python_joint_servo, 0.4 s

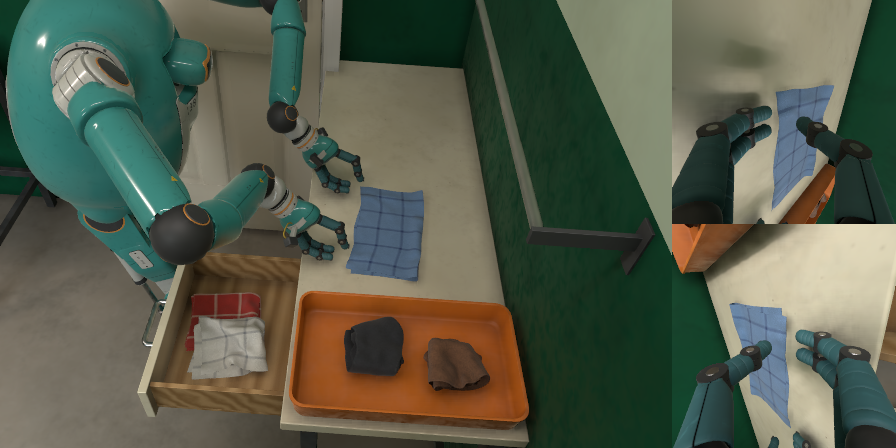R joints 53 72 -79 127 12 -71 -77, 448 -297 819, 68 -15 -72, -70 16 -70, 26, tips 0 -22 146, 12 21 147, -12 21 147. L joints 93 16 -106 92 31 -64 -69, 507 -86 819, 69 -16 -71, 69 -14 71, 27, tips 0 22 145, 12 -21 147, -12 -21 146. Torso joints 481. Base. Camera 333 -1113 1760, 9 68 -72, 99 -9 4
right.servo_j([0.918, 1.259, -1.375, 2.221, 0.201, -1.242, -1.344])
right.gripper.move(0.026)
right.move_thumb(0.000, -0.022, 0.146)
right.move_index(0.012, 0.021, 0.147)
right.move_middle(-0.012, 0.021, 0.147)
left.servo_j([1.627, 0.287, -1.842, 1.601, 0.540, -1.121, -1.198])
left.gripper.move(0.027)
left.move_thumb(0.000, 0.022, 0.145)
left.move_index(0.012, -0.021, 0.147)
left.move_middle(-0.012, -0.021, 0.146)
torso.move(0.481)
base.move(0.000, 0.000, 0.000)

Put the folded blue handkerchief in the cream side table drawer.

right.servo_j([0.910, 1.267, -1.377, 2.254, 0.189, -1.267, -1.338])
right.gripper.move(0.027)
right.move_middle(-0.012, 0.022, 0.146)
left.servo_j([1.634, 0.294, -1.845, 1.641, 0.537, -1.148, -1.176])
left.move_middle(-0.012, -0.021, 0.147)
